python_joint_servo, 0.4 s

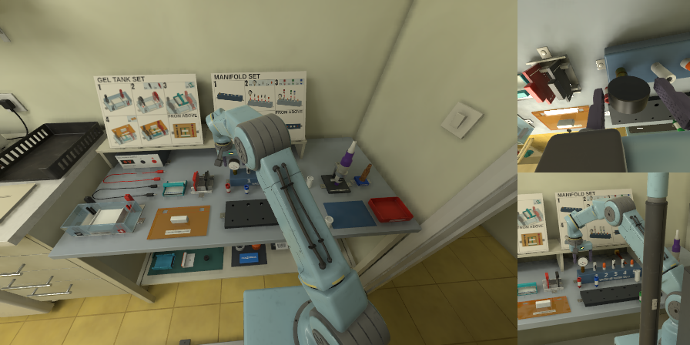R joints -29 46 -5 70 -17 75 -1, 626 271 112, 1 0 -100, 5 -100 0, 65. Torso joints 444. Base. Head -4 44. Camera 21 179 636, 72 -5 -70, -7 -100 0
arm.servo_j([-0.498, 0.799, -0.094, 1.229, -0.294, 1.303, -0.014])
arm.gripper.move(0.065)
torso.move(0.444)
base.move(0.000, 0.000, 0.000)
head.move(-0.073, 0.771)

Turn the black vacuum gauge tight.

arm.servo_j([-0.367, 0.730, 0.133, 1.372, -0.440, 1.214, -0.768])
